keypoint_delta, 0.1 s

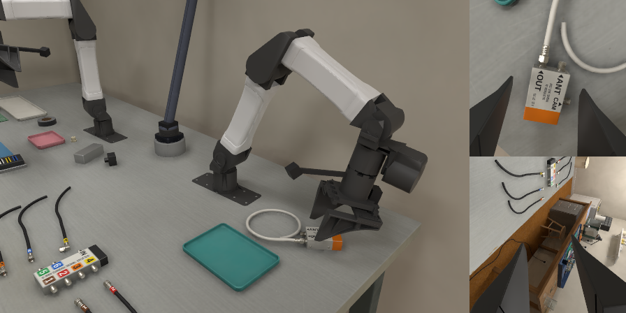R -592 227 1000, 44 46 -77, 47 -85 -23, 51. L 168 448 629, -23 97 -1, 7 2 100, 75. Camera 495, 0 42 91, 100 0 0

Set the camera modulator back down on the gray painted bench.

R500500500 L504463503509504492509498492
